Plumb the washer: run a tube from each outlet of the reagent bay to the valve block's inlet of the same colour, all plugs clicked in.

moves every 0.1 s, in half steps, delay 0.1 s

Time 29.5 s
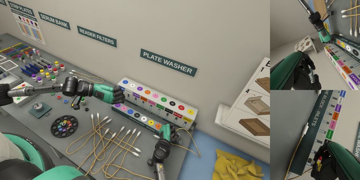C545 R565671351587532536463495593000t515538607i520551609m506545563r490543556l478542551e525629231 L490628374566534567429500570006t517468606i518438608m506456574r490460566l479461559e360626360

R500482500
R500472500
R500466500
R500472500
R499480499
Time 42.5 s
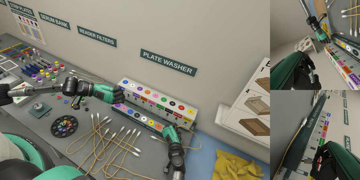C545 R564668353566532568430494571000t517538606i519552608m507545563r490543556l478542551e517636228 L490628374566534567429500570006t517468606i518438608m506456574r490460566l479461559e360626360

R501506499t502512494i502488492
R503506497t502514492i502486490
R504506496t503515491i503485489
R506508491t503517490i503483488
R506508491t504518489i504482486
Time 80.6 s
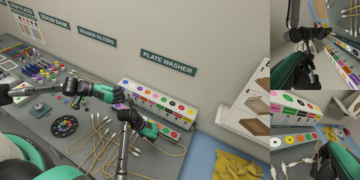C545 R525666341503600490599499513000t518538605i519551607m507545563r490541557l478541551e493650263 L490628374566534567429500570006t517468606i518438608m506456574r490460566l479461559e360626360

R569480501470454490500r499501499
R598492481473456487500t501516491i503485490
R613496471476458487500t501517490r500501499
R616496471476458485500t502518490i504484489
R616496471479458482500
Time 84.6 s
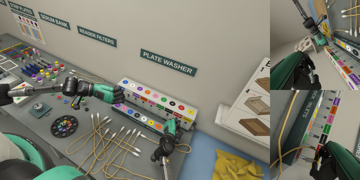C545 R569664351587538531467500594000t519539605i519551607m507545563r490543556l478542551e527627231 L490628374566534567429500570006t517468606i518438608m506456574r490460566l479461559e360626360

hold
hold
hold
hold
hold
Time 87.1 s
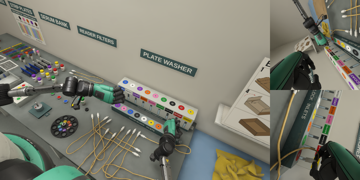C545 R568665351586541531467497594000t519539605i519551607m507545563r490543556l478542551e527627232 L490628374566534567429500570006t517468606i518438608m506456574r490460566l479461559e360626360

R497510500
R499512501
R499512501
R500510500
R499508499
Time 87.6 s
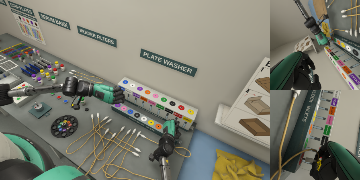C545 R568668352584543532467495594000t519539605i519551606m507545563r490543556l478542551e526629232 L490628374566534567429500570006t517468606i518438608m506456574r490460566l479461559e360626360

R499508499
R499508496
R500512492
R500514492
R499516493
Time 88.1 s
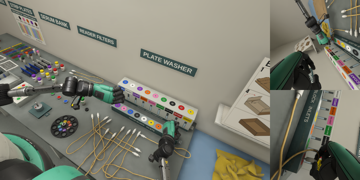C545 R568669351584543532467494594000t519539605i519551606m507545563r490543556l478542551e525629232 L490628374566534567429500570006t517468606i518438608m506456574r490460566l479461559e360626360

R499518496
hold
hold
hold
hold
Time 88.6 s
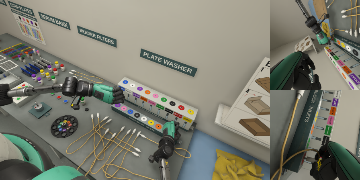C545 R568669351584543532467494594000t519540605i519551606m507545563r490543556l478542551e525629231 L490628374566534567429500570006t517468606i518438608m506456574r490460566l479461559e360626360

hold
hold
hold
hold
R497514497
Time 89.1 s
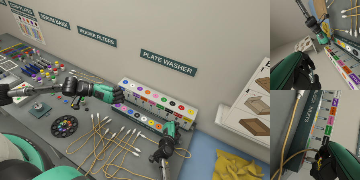C545 R568669351584543532467494594000t519540605i519551606m507545563r490543556l478542551e525629231 L490628374566534567429500570006t517468606i518438608m506456574r490460566l479461559e360626360

R499506499
R500496500
R506492503
R509490506
R506490503
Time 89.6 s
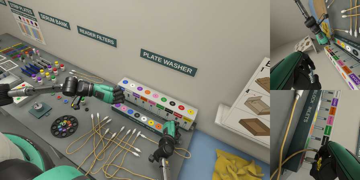C545 R568668351584544532467495594000t519540605i519551606m507545563r490543556l478542551e526628231 L490628374566534567429500570006t517468606i518438608m506456574r490460566l479461559e360626360

hold
R500498500
hold
L501500499
L507494493501506499500
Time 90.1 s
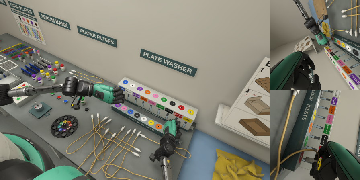C545 R569667351584543532467495594000t519540605i519551606m507545563r490543556l478542551e527628232 L490628374566534567429500570006t517468606i518438608m506456574r490460566l479461559e360626360

L517488486506516494500
L534480472508532489500
L545476460511542483500
L539480466510534484500
L525490477506524489500e519436535
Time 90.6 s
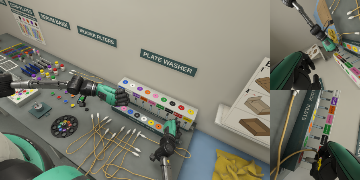C545 R569667352584543532467495594000t519540605i519551606m507545563r490543556l478542551e527628232 L498624367583523551447501585006t517468606i518438608m506456574r490460566l479461559e363617367

L518494482503520492500e518438530
L517494489504514493500e518468515
L518494490504514493500e518524493
L518494484503516492500e518562476
L517492483503516489500e521566470
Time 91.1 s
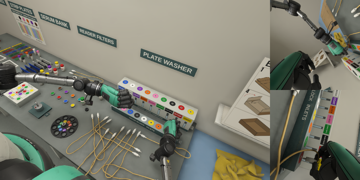C545 R569667352584543532467495594000t519540605i519551606m507545563r490543556l478542551e526628232 L504622362591515538461501592006t517468606i518438608m506456574r490460566l479461559e368609372

L518492484504516490500
L525494480506522489500
L539494469507534479500
L548494463507540473500
L538494470504532476500
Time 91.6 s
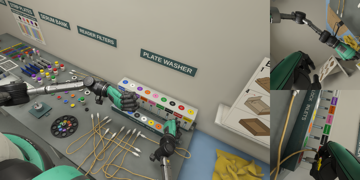C545 R569667351584543532467495594000t519540605i519551606m507545563r490543556l478542551e527628232 L513620354599498513487501599006t517468606i518438608m506456574r490460566l479461559e382629360

L523494480503520486500e548526469
L508498491e524514482
L500500497501502499500e507504493
hold
L500500500
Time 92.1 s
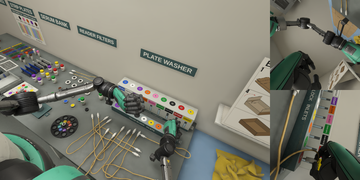C545 R569667352584543532467495594000t519540605i519551606m507545563r490543556l478542551e526628232 L516619351600491504496500600006t517468606i518438608m506456574r490460566l479461559e388632356

hold
hold
R501500501
R504498507
R504500510
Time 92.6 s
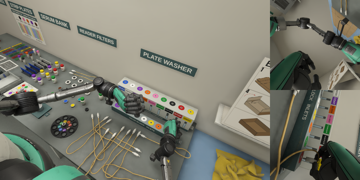C545 R569667352584543532467495594000t519540605i519551606m507545563r490543556l478542551e526628232 L516619351600491504496500600006t517468606i518438608m506456574r490460566l479461559e388632356

R506502508
R504504504
hold
R499500501
hold
hold
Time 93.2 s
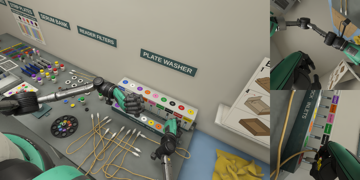C545 R570668353584543532467495594000t519540605i519551606m507545563r490543556l478542551e526628234 L516619351600491504496500600006t517468606i518438608m506456574r490460566l479461559e388632356

hold
R499492496507500493500
R497488492514500486500
R496492493514500486500
R499496496510502490500
R500504497
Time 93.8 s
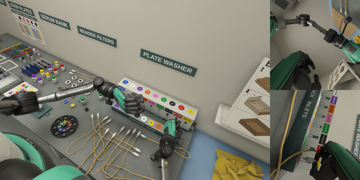C545 R569666353587535535466490594000t519540605i519551606m507545563r490543556l478542551e521633232 L516619351600491504496500600006t517468606i518438608m506456574r490460566l479461559e388632356

R501510499
R500512500
R500510500
R499508499
R499508499
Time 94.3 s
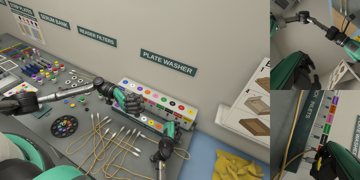C545 R569668352588533535467489594000t519540605i519551606m507545563r490543556l478542551e517637232 L516619351600491504496500600006t517468606i518438608m506456574r490460566l479461559e388632356

hold
R499508499
R497508497
R496508493
R496510490500500500500
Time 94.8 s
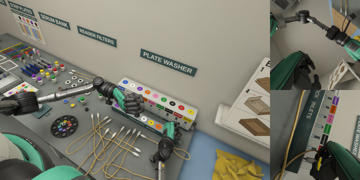C545 R569668352588533535467489594000t519540605i519551606m507545563r490543556l478542551e516637232 L516619351600491504496500600006t517468606i518438608m506456574r490460566l479461559e388632356

R494510489
R494514492
R497518494
hold
hold
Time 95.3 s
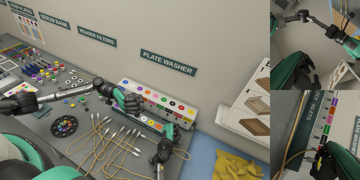C545 R568668350588532535467488594000t519540605i519551606m507545563r490543556l478542551e515638231 L516619351600491504496500600006t517468606i518438608m506456574r490460566l479461559e388632356

hold
hold
R501522499
R504526499
R506530497
R506534497
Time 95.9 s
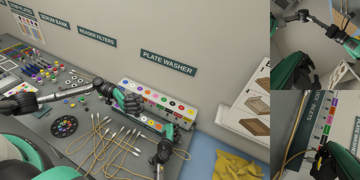C545 R568669350588532535467488594000t518540604i519552606m507545563r490543556l478542551e515638231 L516618351600491504496500600006t517468606i518438608m506456574r490460566l479461559e388632356

Rt503515491
Rt503516490i504484488
Rt503517489i504483487
hold
R504510499
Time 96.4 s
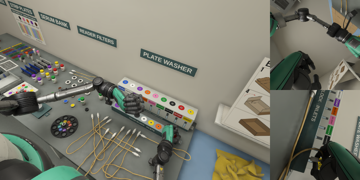C545 R568672350588533535467489594000t517541605i519550607m507546562r490543556l478542551e513639231 L516618351600491504496500600006t517468606i518438608m506456574r490460566l479461559e388632356

R503512500499500501500
R503516500497498506500
R503520500496498510500
R504520499
R506520497497500503500
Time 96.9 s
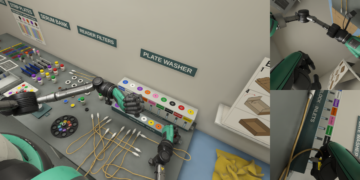C545 R568672350586537536466488593000t517541605i519550607m507546561r490543556l478542551e516637231 L515618351600491504496500600006t517468606i518438608m506456574r490460566l479461559e388632356

hold
Rm500499502
R504520499499500501500
R503526500496500507500
R503530500493500510500
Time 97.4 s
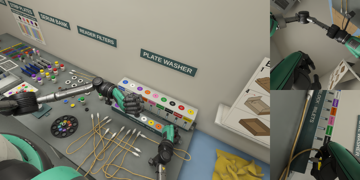C545 R568672350585539536466488593000t517541605i519550608m507546561r490543556l478542551e517636231 L515618351600491504496500600006t517468606i518438608m506456574r490460566l479461559e388632356

hold
R504528499497500503500i504483486
Rt504518488
hold
R504530499
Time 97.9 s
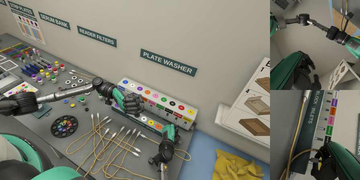C545 R567673350583544535466488593000t517541606i519549608m506546560r490543556l478542551e521633231 L515618351600491504496500600006t517468606i518438608m506456574r490460566l479461559e388632356

R504532499496500501500
R504536499497500503500
hold
hold
hold
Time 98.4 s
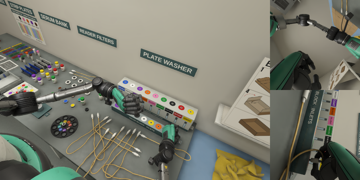C545 R567673350582545536466488593000t517541606i519549608m506546560r490543556l478542551e521633231 L515618351600491504496499600006t517468606i518438608m506456574r490460566l479461559e388632356

R506540500496500501500
R506542500496500504500
R506544500
hold
hold
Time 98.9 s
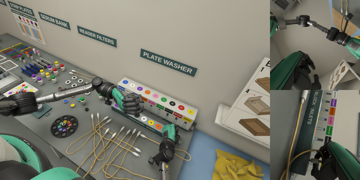C545 R567673351581547536466487593000t516541606i519549608m506546559r490543556l478542551e523631232 L515618351600491504496499600006t517468606i518438608m506456574r490460566l479461559e388632356

hold
R506536497
R506530497
R508524497
R508520497
R508518497
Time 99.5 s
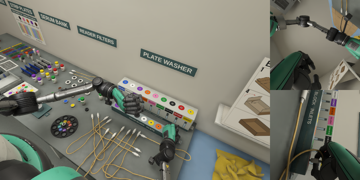C545 R568673350581547535466488593000t516541606i520549608m506546559r490543556l478542551e524631231 L515618351600491504496500600006t517468606i518438608m506456574r490460566l479461559e388632356

hold
hold
hold
R508518500
R511518503
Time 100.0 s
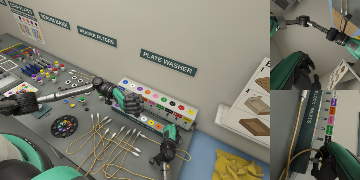C545 R568673350581547535466488593000t516541606i520549608m506546560r490543556l478542551e523630231 L515618351600491504496500600006t517468606i518438608m506456574r490460566l479461559e388632356

R514518506
R514516506
hold
R506516500
hold
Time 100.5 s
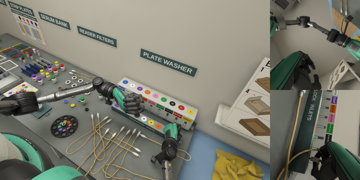C545 R570673351581547535467488594000t516541606i520549608m506546561r490543556l478542551e524630232 L516618351600491504496500600006t517468606i518438608m506456574r490460566l479461559e388632356

hold
hold
hold
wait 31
R501522499
R501526499
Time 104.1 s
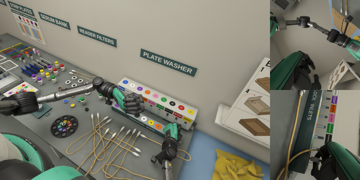C545 R570673352581547535467488594000t516541606i520549608m506546561r490543556l478542551e524630233 L516618351600491504496500600006t517468606i518438608m506456574r490460566l479461559e388632356

R500528497
hold
hold
R506526497
hold
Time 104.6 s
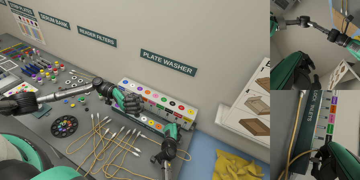C545 R570673352581547535467488593000t516541606i520549608m506546561r490543556l478542551e524631233 L515618351600491504496500600006t517468606i518438608m506456574r490460566l479461559e388632356

hold
R507526496
R508526497
hold
hold
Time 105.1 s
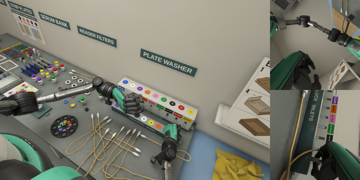C545 R570674352581547535466488593000t516541606i520549608m506546560r490543556l478542551e523631233 L515618351600491504496500600006t517468606i518438608m506456574r490460566l479461559e388632356

hold
R507526496
R507522496
R507514496
R508512497
hold
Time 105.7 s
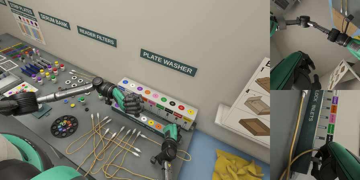C545 R570674351581548535466488593000t516541606i520549608m506546561r490543556l478542551e524631233 L516619351600491504496500600006t517468606i518438608m506456574r490460566l479461559e388632356

R507512499
hold
hold
hold
hold
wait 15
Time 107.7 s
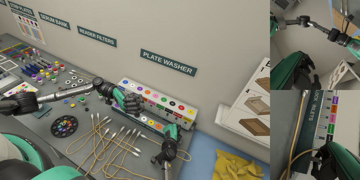C545 R570674351581547535466488593000t516541606i520549608m507546561r490543556l478542551e524631233 L516618351600491504496500600006t517468606i518438608m506456574r490460566l479461559e388632356

hold
hold
hold
hold
hold
R506512497
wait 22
R507506499t504518489 L493502507
R507502499t503510493i502492492m500498505r500499502l501499502 L480502514e484510496
R507498499t502498499i500505498m500498509r500498506l501499503 L462500527e472514492
R504496499t501491502i498512500r500498509l501498507 L445500538e456510496
R504492499i498511501m500499507l501498506 L422500550e439502502
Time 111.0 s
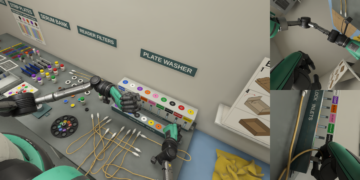C545 R570674351581547535467488594000t516541605i520551607m507544564r490541558l479541552e524630232 L511619354600492504496500600006t517468606i518438608m506456574r490460566l479461559e385634355

R501488501497500497500t500493501m500500505r500500504l500499504 L411502555499500499500e435506495
R501482504487500493500m499500505r500500502l500500502 L417502555e445508487
R500478503480500492500i500501500m499500505 L429502546e458506489
R500466500483500494500m500500503l500500501 L452500531e472504492
R499454499492500500500m500500501 L470500518e486504494
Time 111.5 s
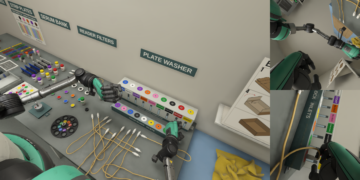C545 R571670351583546531467497594005t517532606i518562608m506543574r490540566l479539559e529625233 L491619367600491504496500600006t517468606i518438608m506456574r490460566l479461559e370635353

R493452499496506510500 L487498507e496504496
R482462499494514520500 L496500501
R466480500492528537500
R452498500490540552500
R441510500492548562500
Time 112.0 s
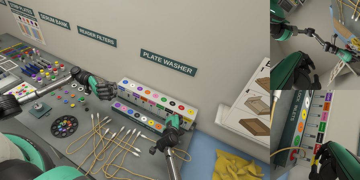C545 R567660350578559519477499597005t517532606i518562608m506543575r490540566l478539559e534618235 L487619369600491504496500600006t517468606i518438608m506456574r490460566l479461559e368636352

R438516500496550566500e487528544
R438518500502552569500
R441518497509552571500
R441522495516550566500
R441526495521548564500
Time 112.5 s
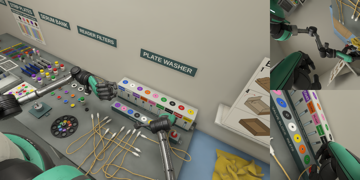C545 R549666350532595494523499597006t517532606i518562608m506543575r490540566l479539559e530626244 L487619369600491504496500600006t517468606i518438608m506456574r490460566l479461559e368636352

R445536496526544562500
R450548496530538558500
R456556496531532554500
R462556496531526545500
R472544497524520532500
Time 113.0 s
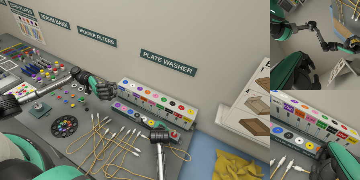C545 R533677349479596515558500582005t517532606i518562608m506543575r490540566l479539559e521635237 L487619369600491504496500600006t517468606i518438608m506456574r490460566l479461559e368636352

R480528497516512521500
R490514499507506510500
R497504500503502503500
hold
hold
